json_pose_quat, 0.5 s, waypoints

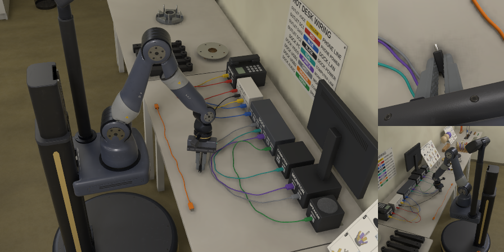R 357 -126 15, -11 -28 -95, -93 36 0, 11. Base. Camera -38 -1305 1280, 21 73 -65, 96 -26 2
{"arm": {"position": [0.357, -0.126, 0.015], "rotation": [0.128, 0.557, -0.816, 0.087], "gripper": 0.011}, "base": [0.000, 0.000, 0.000]}

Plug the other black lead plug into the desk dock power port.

{"arm": {"position": [0.364, -0.120, 0.054], "rotation": [0.123, 0.600, -0.785, 0.094], "gripper": 0.000}}
